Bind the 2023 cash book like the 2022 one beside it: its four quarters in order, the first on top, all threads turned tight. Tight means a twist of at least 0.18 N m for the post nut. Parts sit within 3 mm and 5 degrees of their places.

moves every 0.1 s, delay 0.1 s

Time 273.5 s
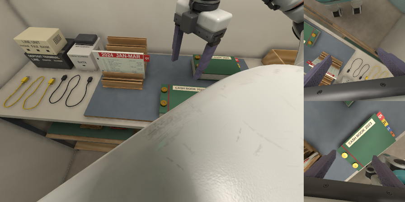C556 R530572333500600500554500416101e600531328 L445509285500600500419500441128e430465215 E463556

done
